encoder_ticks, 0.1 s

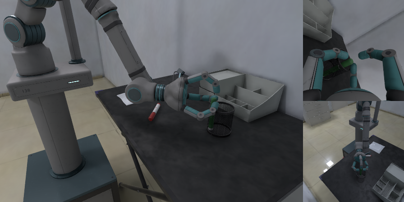R joints -45 40 33 81 0 -63 62, 632 523 869, 70 71 -2, 63 -61 47, 34, tips 0 -27 161, 23 13 161, -23 13 161. Camera 1011 77 1129, -80 42 -43, 48 88 -4
1532,2507,2418,2974,2048,1330,2752,34,0,-27,161,23,13,161,-23,13,161

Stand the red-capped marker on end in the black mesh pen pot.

1531,2488,2421,2991,2048,1329,2752,40,0,-31,161,27,15,161,-26,15,161
